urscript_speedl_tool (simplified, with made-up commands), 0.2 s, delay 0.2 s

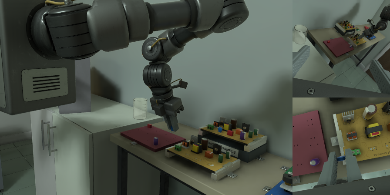R 104 277 829, 32 91 28, 66 0 -75, 16. L -428 54 1135, 94 28 -17, -13 -17 -98, 110. Base. Camera 387, 1 21 98, 100 -3 0

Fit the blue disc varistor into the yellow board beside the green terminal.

right: speedl(in_tool([-0.053, 0.076, 0.111, 0.00, 0.00, 0.00]), a=5)
right: rq_move(229)
left: speedl(in_tool([0.001, 0.001, 0.001, 0.00, 0.00, 0.00]), a=5)
left: rq_move(0)
set_base([0.000, 0.000, 0.00])
